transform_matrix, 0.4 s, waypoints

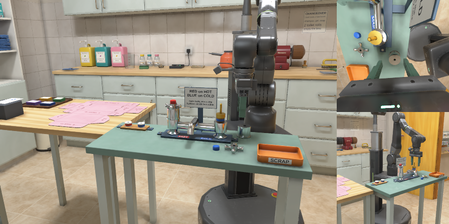R 364 -214 916, 0 0 -100, -96 29 0, 60. Camera 1239 -562 1175, -96 10 -27, 11 99 -3
matrix: -0.288 -0.958 -0.001 0.364 -0.958 0.288 -0.003 -0.214 0.003 0.000 -1.000 0.916; gripper: 0.060

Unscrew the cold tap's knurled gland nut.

matrix: -0.838 -0.545 0.000 0.371 -0.545 0.838 0.000 -0.268 0.000 0.000 -1.000 0.986; gripper: 0.042
